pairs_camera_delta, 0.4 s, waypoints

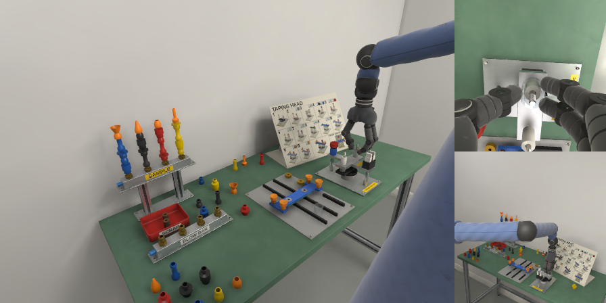R 540 -20 1106, 7 89 44, 59 32 -74, 22, tips 0 -22 177, 15 22 178, -15 23 178. Base. Camera 1495, -7 -89 -44

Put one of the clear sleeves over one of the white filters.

position x=+0 y=+8 z=+4 rotation rx=-0.1 ry=+0.1 rz=-0.1 grip=-14 thumb thumb_x=+0 thumb_y=+8 thumb_z=-2 index index_x=+0 index_y=-6 index_z=-2 middle middle_x=+0 middle_y=-7 middle_z=-2 | base forward=+0 left=+0 turn_left=+0.0
